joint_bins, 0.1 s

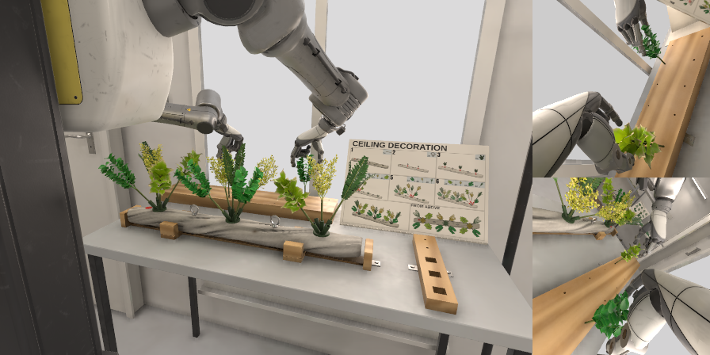R joints 51 37 -25 50 86 -77 -94, 766 -342 130, 26 1 -97, -3 100 0, 51, tips 11 5 134, 16 97 135, 7 47 80, -11 44 71. L joints 63 18 -76 78 27 -61 42, 730 -62 148, 19 24 -95, -79 61 0, 34, tips 13 -16 134, 16 -85 135, 6 -47 80, -11 -43 71. Torso joints 891. Base. Camera -355 -355 397, 95 14 -27, 14 -99 0

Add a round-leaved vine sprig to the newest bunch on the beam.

128 128 128 128 128 128 128 125 128 129 128 128 128 128 128 128 128 128 128 128 128 128 128 128 128 128 128 83 128 128 128 128 128 128 128 128 128 128 128 128 128 128 128 128
